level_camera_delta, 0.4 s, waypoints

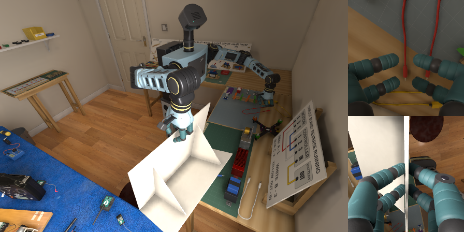R -20 410 407, -13 99 11, -75 -17 64, 0, tips 19 -5 130, 19 6 130, -19 6 130, -19 -6 130. L 609 747 994, -1 100 1, -12 -1 99, 16, tips 19 16 109, 19 -16 109, -19 -16 109, -19 16 109. Base. Camera 800, -5 62 78, 100 8 0

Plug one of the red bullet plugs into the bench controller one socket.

R500499501t500527481i500458459m500459461r500540462 L516515503499500498501t500501500i500500500m500500500r500500500 B500500500
